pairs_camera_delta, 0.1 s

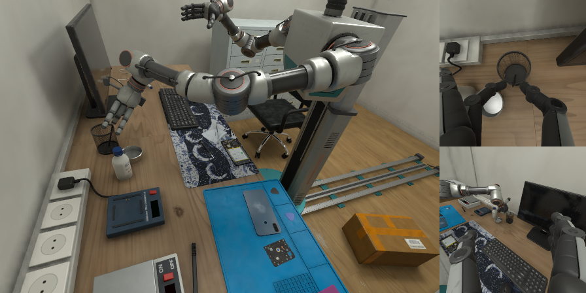R -107 -587 946, -57 65 -49, -81 -53 24, 126, tips 0 -75 145, 23 74 147, 0 74 147, -23 74 147. L -396 -103 773, -63 73 28, -25 -52 81, 22, tips 0 22 144, 23 -101 131, 0 -18 146, -23 -101 131. Base. Camera 1333, 9 -77 -63

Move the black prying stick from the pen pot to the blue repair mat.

R: position x=+0 y=+0 z=+0 | L: position x=-5 y=+6 z=+3 rotation rx=+0.0 ry=+0.0 rz=+0.2 grip=-5 thumb thumb_x=+0 thumb_y=-3 thumb_z=-1 index index_x=+0 index_y=+0 index_z=-1 middle middle_x=+0 middle_y=+4 middle_z=-1 ring ring_x=+0 ring_y=+0 ring_z=-1 | base forward=+0 left=+0 turn_left=+0.0
